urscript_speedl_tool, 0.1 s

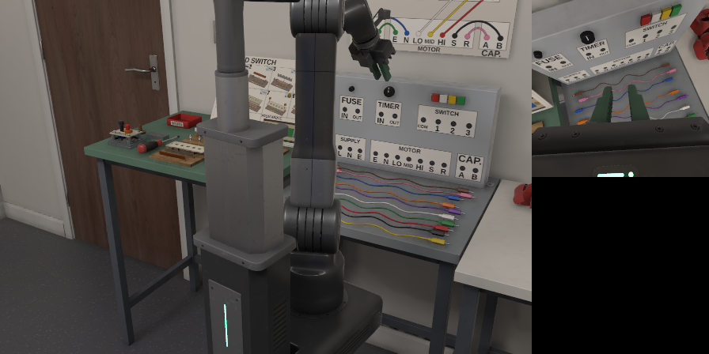R 318 319 1505, 43 79 43, 71 0 -70, 22. Base. Camera 671, -1 38 92, 100 2 0

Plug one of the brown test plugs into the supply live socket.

speedl(in_tool([-0.059, -0.001, 0.070, 0.00, 0.00, 0.00]), a=5)
rq_move(205)
set_base([0.000, 0.000, 0.00])
